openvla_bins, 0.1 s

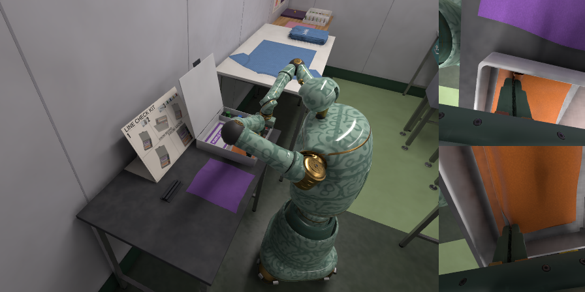R 240 -70 1510, -7 74 67, -91 -33 26, 2. L 153 51 1362, -6 76 65, -91 -31 28, 2. Base. Camera 1765, 6 -75 -66

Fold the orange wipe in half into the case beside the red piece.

129 129 129 128 128 128 0 129 129 128 128 128 128 7 128 128 128
